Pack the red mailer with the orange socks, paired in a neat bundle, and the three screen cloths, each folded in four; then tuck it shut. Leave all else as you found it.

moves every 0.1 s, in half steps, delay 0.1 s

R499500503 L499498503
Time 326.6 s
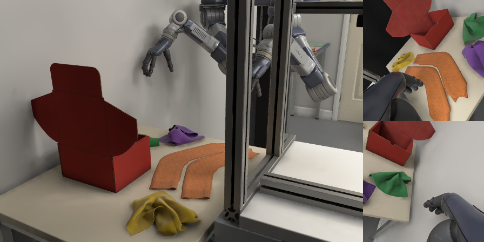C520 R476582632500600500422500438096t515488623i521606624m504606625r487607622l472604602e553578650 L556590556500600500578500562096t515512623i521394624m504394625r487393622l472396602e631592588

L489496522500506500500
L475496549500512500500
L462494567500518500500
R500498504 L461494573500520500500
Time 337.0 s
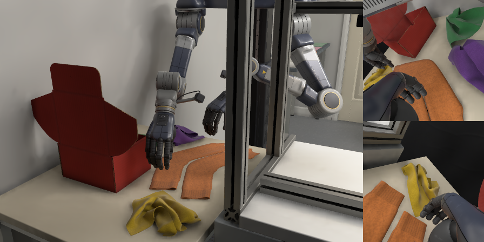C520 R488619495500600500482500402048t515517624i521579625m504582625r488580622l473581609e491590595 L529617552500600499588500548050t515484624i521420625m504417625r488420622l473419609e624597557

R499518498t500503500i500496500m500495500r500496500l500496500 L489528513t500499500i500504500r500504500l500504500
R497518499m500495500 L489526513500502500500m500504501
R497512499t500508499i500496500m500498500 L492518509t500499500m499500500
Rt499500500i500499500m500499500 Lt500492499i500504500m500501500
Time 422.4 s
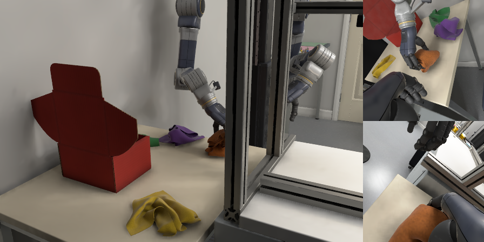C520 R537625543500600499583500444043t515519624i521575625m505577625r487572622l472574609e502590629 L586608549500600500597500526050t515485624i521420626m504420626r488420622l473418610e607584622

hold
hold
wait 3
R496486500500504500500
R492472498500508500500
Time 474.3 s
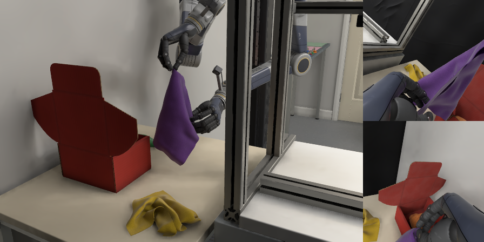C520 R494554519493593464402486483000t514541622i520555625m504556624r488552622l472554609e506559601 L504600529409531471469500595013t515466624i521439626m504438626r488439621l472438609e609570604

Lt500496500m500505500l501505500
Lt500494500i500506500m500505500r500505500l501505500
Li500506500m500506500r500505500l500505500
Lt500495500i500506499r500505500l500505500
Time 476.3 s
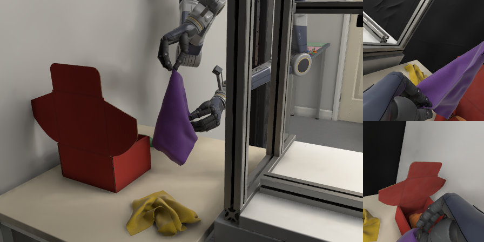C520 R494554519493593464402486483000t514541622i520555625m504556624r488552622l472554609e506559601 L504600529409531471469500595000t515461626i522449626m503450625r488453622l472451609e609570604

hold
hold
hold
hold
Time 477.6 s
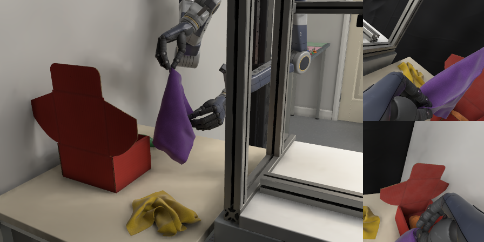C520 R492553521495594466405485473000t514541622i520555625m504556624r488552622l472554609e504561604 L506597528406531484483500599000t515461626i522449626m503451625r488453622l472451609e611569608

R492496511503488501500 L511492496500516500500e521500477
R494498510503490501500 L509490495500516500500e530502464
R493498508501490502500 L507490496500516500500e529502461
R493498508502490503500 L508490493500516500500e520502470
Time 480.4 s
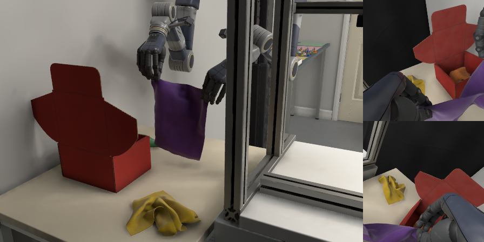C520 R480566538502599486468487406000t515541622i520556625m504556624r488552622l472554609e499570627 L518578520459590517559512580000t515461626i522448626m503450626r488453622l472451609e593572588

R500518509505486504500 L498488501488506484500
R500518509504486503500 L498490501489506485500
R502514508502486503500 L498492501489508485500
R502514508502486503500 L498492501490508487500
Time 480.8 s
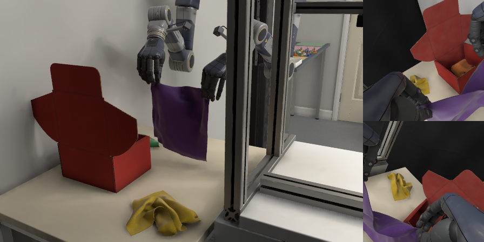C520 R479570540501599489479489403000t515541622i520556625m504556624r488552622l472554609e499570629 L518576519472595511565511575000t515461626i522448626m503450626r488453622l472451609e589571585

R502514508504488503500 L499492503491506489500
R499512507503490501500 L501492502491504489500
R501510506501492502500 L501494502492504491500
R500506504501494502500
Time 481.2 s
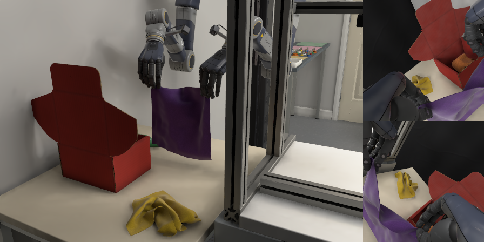C520 R479573541500600491489491401000t515541622i520556625m504556624r488552622l472554609e500570631 L518574519481598505569509572000t515461626i522448626m503450626r488453622l472451609e586570584

L501498502
L500498500500500500500
hold
R503498501
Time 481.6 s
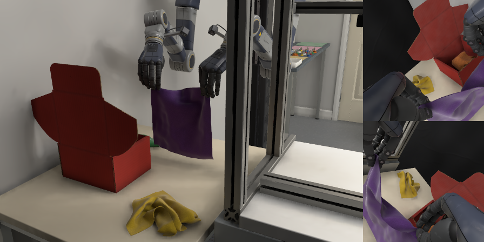C520 R479574542500600491491491401000t515541622i520556625m504556624r488552622l472554609e500570631 L518574519484599504570509571000t515461626i522448626m503450626r488453622l472451609e586570583

hold
hold
R503496501
hold
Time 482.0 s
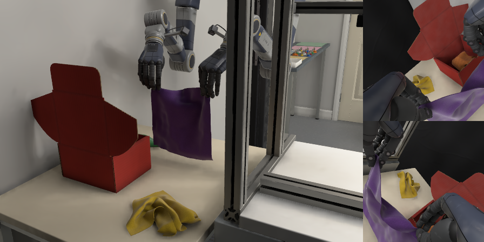C520 R479574541500600491491491401000t515541622i520556625m504556624r488552622l472554609e500570631 L518574519484599504570509571000t515461626i522448626m503450626r488453622l472451609e586570583

hold
hold
hold
hold
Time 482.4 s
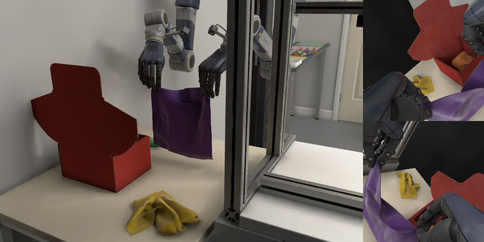C520 R480574541500600491491491401000t515541622i520556625m504556624r488552622l472554609e500570631 L518574519484599504570509571000t515461626i522448626m503450626r488453622l472451609e586570583

R500500504500506500500 L504500503499496498500
R498502505500514500500 L505502502496492497500
R497504504500516500500 L504502500495490496500
R497504504500516500500 L504502500496488497500
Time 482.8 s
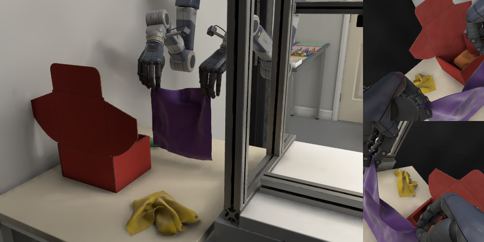C520 R479574542499600491485491402000t515541622i520556625m504556624r488552622l472554609e500570631 L518574519485599502568509573000t515461626i522448626m503450626r488453622l472451609e586570584

R498504505500514500500 L504504500498488497500
R500502504498514501500 L505504502498490497500
R499500503 L503500501496494497500
hold
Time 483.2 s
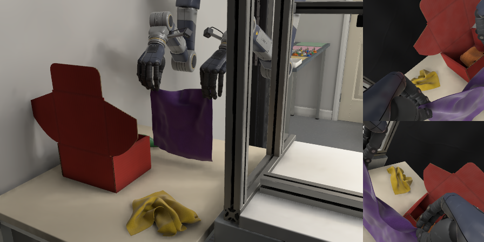C520 R479575542498600491475491404000t515541622i520556625m504556624r488552622l472554609e502571633 L519575518487599499562509578000t515461626i522448626m503450626r488453622l472451609e587571585

L501498502500500500500
hold
hold
hold
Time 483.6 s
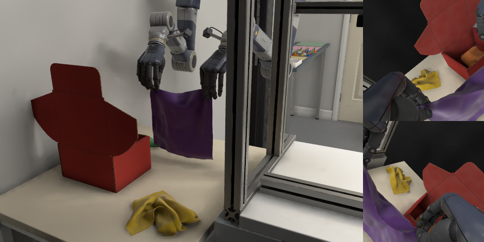C520 R478575542498600491474491404000t515541622i520556625m504556624r488552622l472554609e502571633 L519575518487599499561509578000t515461626i522448626m503450626r488453622l472451609e587571585

hold
R501500502
hold
R501500502502502499500
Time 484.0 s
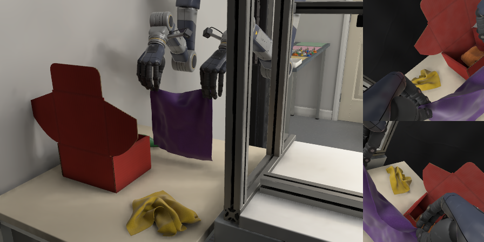C520 R478575542498600491475491404000t515541622i520556625m504556624r488552622l472554609e502571633 L519575518487599499561509578000t515461626i522448626m503450626r488453622l472451609e587571585

hold
R501498502500500500500
hold
hold
hold
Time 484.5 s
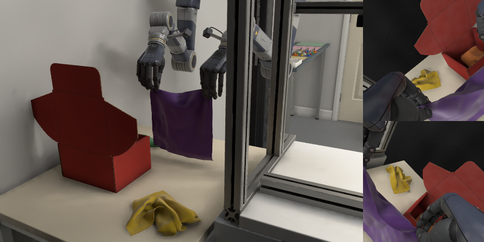C520 R478575542498600492474491404000t515541622i520556625m504556624r488552622l472554609e502571633 L519575518487599499561509578000t515461626i522448626m503450626r488453622l472451609e587571585

hold
hold
hold
hold
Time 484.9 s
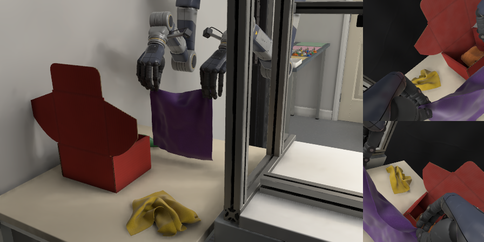C520 R478575542498600492474491404000t515541622i520556625m504556624r488552622l472554609e502571633 L519575518487599499561509578000t515461626i522448626m503450626r488453622l472451609e587571585

R497490490 L500496488
R492482477 L497492474
R489478472500502500500 L494490469
R489478472 L494490469
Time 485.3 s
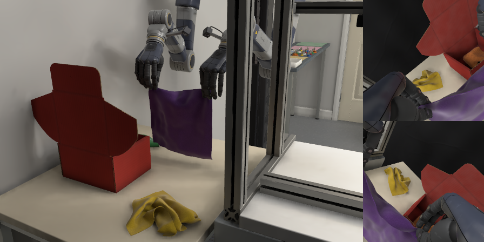C520 R477573539498600491474491404000t515541622i520556625m504556624r488552622l472554609e500570630 L518574514487599499561509578000t515461626i522448626m503450626r488453622l472451609e585570583

R491482475 L495492471
R492486477498502501500 L495494475
R491494480 L495498480e477492492
R492502482 L494504481e481494495
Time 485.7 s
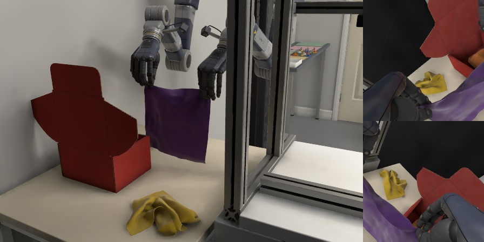C520 R474570533498600491472491404000t515541622i520556625m504556624r488552622l472554609e496568623 L517573508488599499561509578000t515461626i522448626m503450626r488453622l472451609e580568579

R492508486 L492512486
R496516493 L496516493
R501520502 L502520503
R507524512498500501500 L507522512498500501500
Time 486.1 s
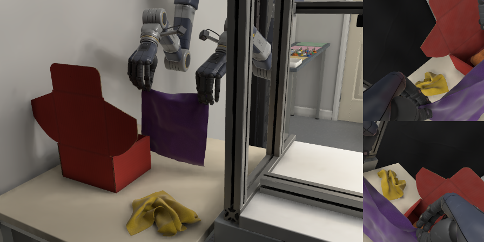C520 R473572530498600491472491404000t515541622i520556625m504556624r488552622l472554609e495567621 L516576505488599499561509578000t515461626i522448626m503450626r488453622l472451609e578568579

R512526521 L511524519497500502500
R516528525497500502500 L514526524
R517530527 L517530527499500503500
R517532530498500501500 L518530529497500504500
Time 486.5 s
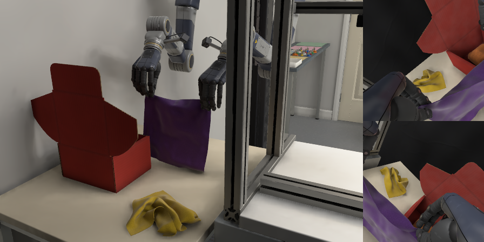C520 R475578534497599489472489404000t515541622i520556625m504556624r488552622l472554609e499570628 L518582509487599497561510578000t515461626i522448626m503450626r488453622l472451609e584570583

R518532531497500499500 L519530530
R520532532496500500500 L519530533498500501500
R519530533 L520532532498500501500
R519532533498500501500 L521530534497500502500
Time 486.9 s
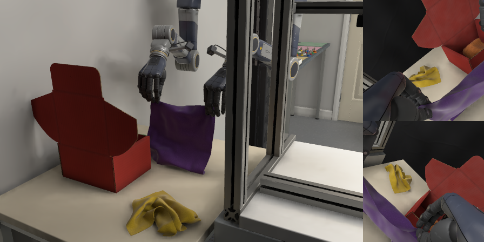C520 R479586541497599487472487405000t515541622i520556625m504556624r488552622l472554609e505572638 L522589515485599496561513578000t515461626i522448626m503450626r488453622l472451609e594572589

R519532533498500501500 L520530535
R521532534497500502500 L519530533497500502500
R520532532 L518532531
R520532532498500501500 L519532533499500503500
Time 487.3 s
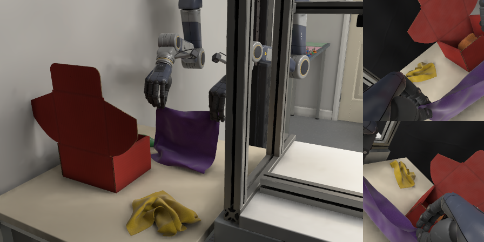C520 R483593548496599485472485405000t515541622i520556625m504556624r488552622l472554609e512572649 L526596522484598493561515578000t515461626i522448626m503450626r488453622l472451609e606572594

R519532533496500500500 L520530532499500503500
R519532533 L520530532497500502500
R519532533498500501500 L520532535497500502500
R519532533497500502500 L520532535
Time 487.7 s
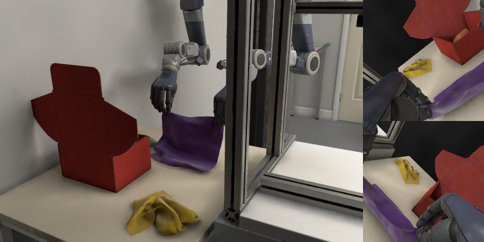C520 R487600554496598483473483405000t515541622i520556625m504556624r488552622l472554609e518570659 L530603529482598492561518577000t515461626i522448626m503450626r488453622l472451609e616570599

R519532533 L519530533498500501500
R519532533498500501500 L520530532497500502500
R519532533497500502500e530480536 L520530532
R520530535 L520530532497500504500
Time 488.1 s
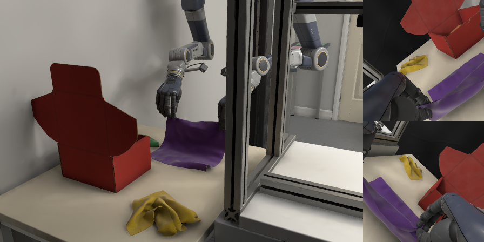C520 R491607561495598481473481406000t515541622i520556625m504556624r488552622l472554609e523566668 L534609536481598490561520577000t515461626i522448626m503450626r488453622l472451609e625566602

R520528535496500500500 L520526532
R520526532 L520524535497500502500
R519524533496500500500 L520520535
R520522535 L519520533498500501500e523482521
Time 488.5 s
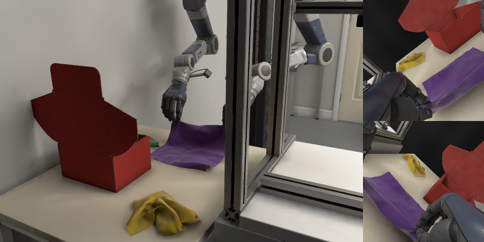C520 R495613568494597479473478406000t515541622i520556625m504556624r488552622l472554609e528561676 L538615543479597488560522577000t515461626i522448626m503450626r488453622l472451609e632563607

R520522535498500501500 L519520533497500502500e518482524
R519522533497500502500 L519520533497500502500
R519522533 L520520532
R518520531497500499500 L518518531499500503500
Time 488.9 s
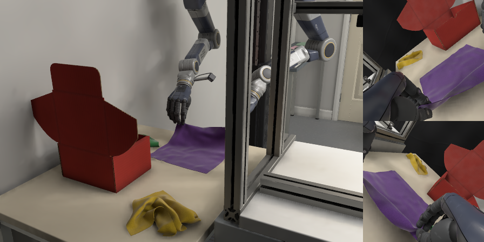C520 R499618575493597476473475407000t515541622i520556625m504556624r488552622l472554609e531556683 L542619550478597486560525576000t515461626i522448626m503450626r488453622l472451609e635559613

R511512519498500501500 L510512522
hold
hold
hold
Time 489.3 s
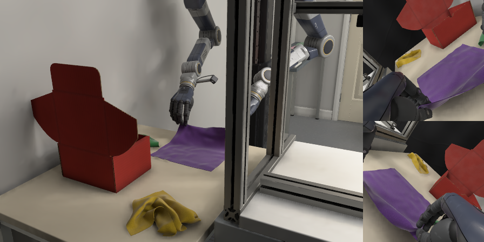C520 R501620579493597475473474407000t515541622i520556625m504556624r488552622l472554609e532553686 L544622554477596486559526576000t515461626i522448626m503450626r488453622l472451609e636556618

hold
hold
R499500498 L500498500
hold
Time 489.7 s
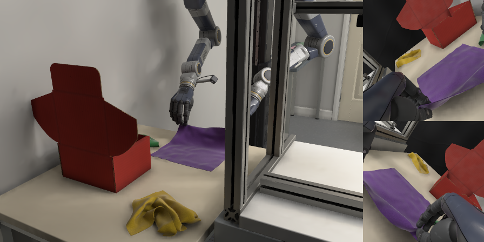C520 R501620579493597475473474407000t515541622i520556625m504556624r488552622l472554609e532554686 L544622553477596486559525576000t515461626i522448626m503450626r488453622l472451609e636556618

L499500498
hold
hold
R491486489503500498500 L493488488503500496500
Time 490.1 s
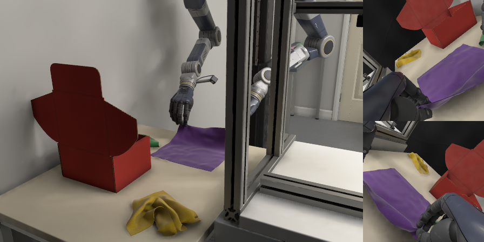C520 R501620578493597475473474407000t515541622i520556625m504556624r488552622l472554609e532554686 L543622553477596486559525576000t515461626i522448626m503450626r488453622l472451609e636556618

R482472476508500498500 L484476475506500494500
R476468470511500496500 L476472470508500493500
R477472467511500496500 L476476470509500492500
R479480466511500496500 L478482469509500492500
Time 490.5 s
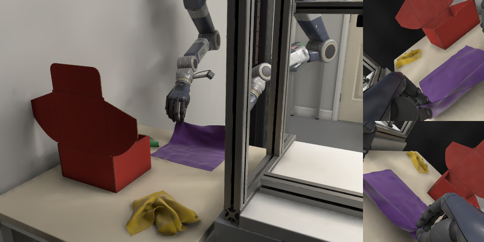C520 R497615573495598481473481406000t515541622i520556625m504556624r488552622l472554609e531557681 L540617548481598490560519577000t515461626i522448626m503450626r488453622l472451609e635560610

R479486466511500496500 L478486469509500492500
R479490466512500498500 L480490468509500492500
R479492466512500498500 L480494468509500492500
R479496466511500496500 L480498468509500492500
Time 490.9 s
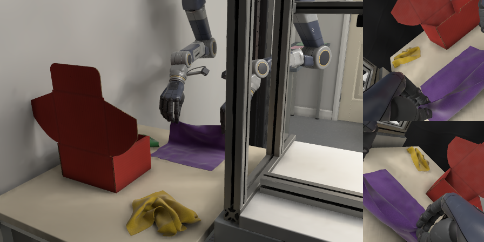C520 R493612566497600490472490404000t515541622i520556625m504556624r488552622l472554609e526564671 L536615541487599498561510578000t515461626i522448626m503450626r488453622l472451609e628565603

R480500465510500497500 L480500468509500492500
R481506467510500497500 L482504471508500493500
R482510469512500498500 L484508472508500493500
R483512470512500498500 L484510472508500493500
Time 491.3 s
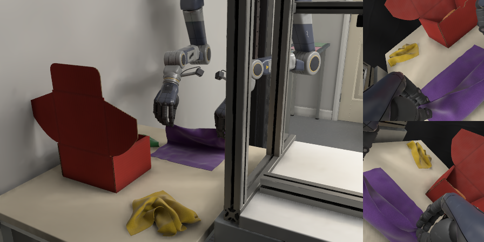C520 R488613559500600499472499404000t515541622i520556625m504556624r488552622l472554609e519569659 L531615535492600505562501579000t515461626i522448626m503450626r488453622l472451609e617569599

R483514470510500497500 L484512472508500493500
R484516472510500497500 L484514472509500492500
R484516472510500497500 L485514474509500492500
R484518472510500497500 L484516475508500493500
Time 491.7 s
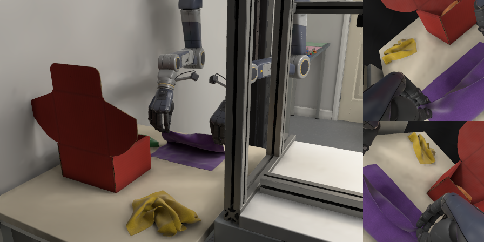C520 R485617552503600508472508404000t515541622i520556625m504556624r488552622l472554609e512572649 L528619528498599512562492578000t515461626i522448626m503450626r488453622l472451609e606572594

R484520472510500497500 L485518474508500493500
R485520474510500497500 L486518476508500493500
R486522476508500498500 L487520477506500494500
R486524476508500498500 L488522479506498494500
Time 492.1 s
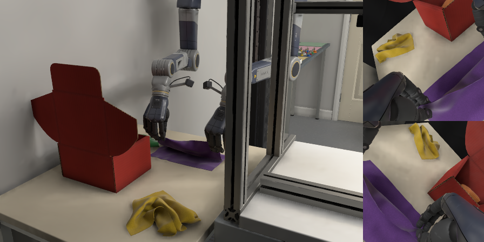C520 R481622546505599516473516405000t515541622i520555625m504556624r488552622l472554609e505572639 L525623523503598518561484577000t515461626i522448626m503450626r488453622l472451609e596572589

R487526477508500498500 L488522479506500494500
R487526477508500498500 L488522479506500494500
R488524479508500498500 L489520481506500494500
R493514488 L494512490
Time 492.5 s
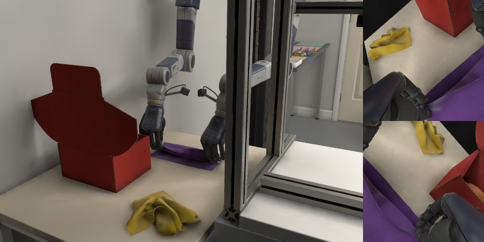C520 R478628541507597522473523406000t515541622i520555625m504556624r488552622l472554609e500570631 L522628518507597523560477577000t515461626i522449626m503450626r488453622l472451609e588571585

hold
hold
L502498503
hold
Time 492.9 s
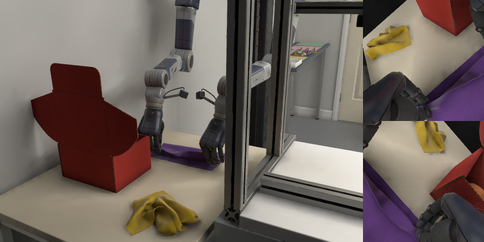C520 R478629540507597523473524407000t515541622i520555625m504556624r488552622l472554609e499570628 L522629517508597524560476576000t515461626i522449626m503450626r488453622l472451609e585570583

R500500500
hold
Rt501505499i500496498r500501500l500501500 L500500500t501488496i499507498m501501499r500499500l500499500
R501502502t501500500i500500499m500501500r500504500l500504500 L501502502t501495497i499501499m501496499r499494500l499495500
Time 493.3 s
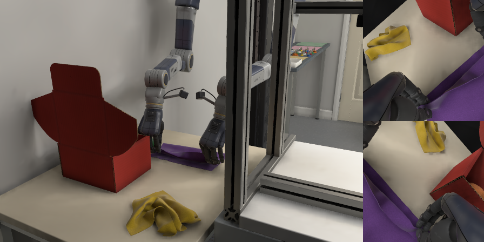C520 R477629540507597523473524407000t515541622i520555625m504556624r488552622l472554609e499570628 L521629517508597524560476576000t515461626i522449626m503450626r488453622l472451609e585570583

R502504503498500501500t500492502i500506500m500506501r500508500l500509500 L501504502t500501499i499493501m500493500r500492500l500491500
R502502503497500502500t500489502i500507501m500507501r500511500 L501502502497500504500t500508499i499488500m500488500r500489500l500485500
R501498502494500501500t500487502i500509501m500508501r500509500l500508500 L500498500496500505500t501503499i500491499m500494500r500493500l501493500
R501498502494500501500r500507500l501507500 L500496500493500504500t501510500i500487499m500491500r500491500l500492500
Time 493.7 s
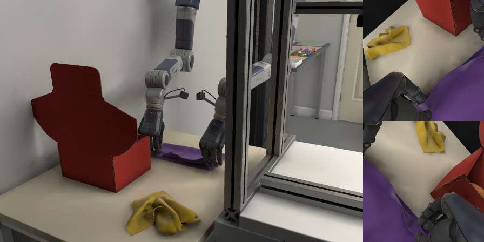C520 R477630540506597521473522406014t515533624i521562625m504562625r488561622l472562609e499570629 L521630517506597523560478577008t515465625i521443627m504441625r487443622l472439609e586570583

R501498502492500502500t500493500i500506500m500506500r500507500l501508500 L499496498493500504500t500504500i500495499m500497500r500495500l501496500
R501496502493500504500l500506500 L502498499496500505500t500508500i500492500m500492500r500490500l500491500
R499494503495500503500t500495500i500506500m500506500r500506500l500506500 L499496498496500505500t500506500
R501494502494500501500 L501494497493500504500t500507500i500494500m500493500r500492500l500492500
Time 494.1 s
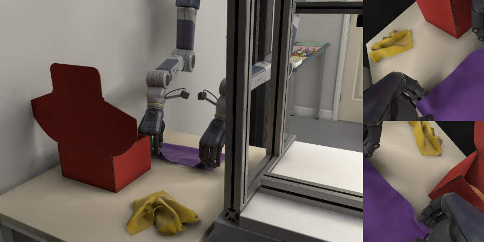C520 R477629540505599516473517405029t515525624i521568626m504569625r488569622l473571609e501571631 L521629516503598519561483578024t515472624i521433625m504434625r487434622l472432609e588571584

R501490502492500502500t500496500r500503500l500503500 L499488498492500507500t500506500i500495500m500495500r500495500
R499484503490500503500t500498500 L502484499492500507500t500504500l500496500
R497480504489500504500t500498500i500502500m500501500r500502500l500502500 L503482501491500508500t500503500m500497500r500498500
R500478504488500502500r500501500 L502478499491500508500i500499500
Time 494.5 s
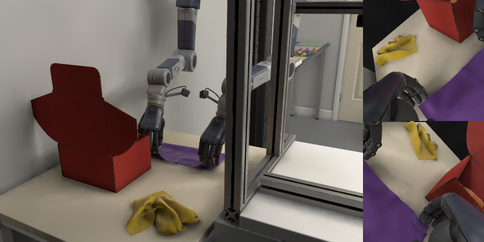C520 R477627540503599510472511404036t515521624i521572625m504572625r488573622l472575609e502571634 L521627515499599513561490578036t515479624i521427625m504428625r487427622l472425609e590571586

R500476504488500502500t500498500m500502500r500502500l500502500 L505476502491500508500i500498500m500498500r500498500l500498500
R499476507489500504500r500501500 L506474503491500508500t500501500
R501474511490494503500 L511472512491506505500i500499500
R505472518496486500500 L514466520494516501500
